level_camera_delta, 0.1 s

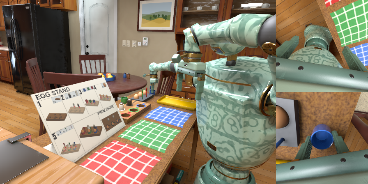R 149 435 1566, 0 100 1, 15 -1 99, 49. L 203 189 681, 0 100 0, -37 0 93, 110. Base. Camera 1252, 1 28 96, 100 -4 0

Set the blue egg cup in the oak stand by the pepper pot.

R500487499500500500498 L500500500 B500500500
